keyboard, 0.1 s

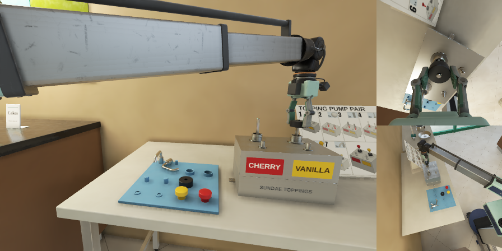R 377 98 588, 0 100 0, 32 0 -95, 48. Base. Camera 1100, 0 19 98, 100 -1 0

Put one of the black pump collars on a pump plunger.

> f7 x5
